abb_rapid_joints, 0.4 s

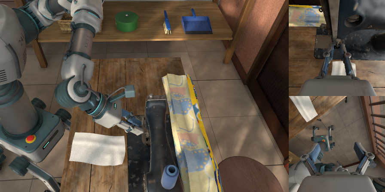R joints 164 55 -101 99 -55 115 -130, 446 -302 1017, 0 0 -100, 0 -100 0, 96. L joints 146 -5 -119 81 85 -80 110, 661 -31 837, 63 33 -71, 47 -88 0, 19. Torso joints 94. Camera 813 -374 1401, -24 61 -75, 91 41 4
T_ROB_R: MoveAbsJ [163.9,54.7,-101.0,99.1,-54.6,115.4,-130.4], vmax, fine, tool0;
T_ROB_R: g_MoveTo 96.0;
T_ROB_L: MoveAbsJ [145.8,-5.3,-119.3,80.8,85.4,-79.9,110.2], vmax, fine, tool0;
T_ROB_L: g_MoveTo 19.3;
Set_torso [94.2];

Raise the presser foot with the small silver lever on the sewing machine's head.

T_ROB_R: MoveAbsJ [163.8,54.6,-101.0,99.1,-54.6,115.4,-130.4], vmax, fine, tool0;
T_ROB_L: MoveAbsJ [145.7,-5.4,-119.3,80.7,85.4,-79.9,110.1], vmax, fine, tool0;
T_ROB_L: g_MoveTo 0.3;
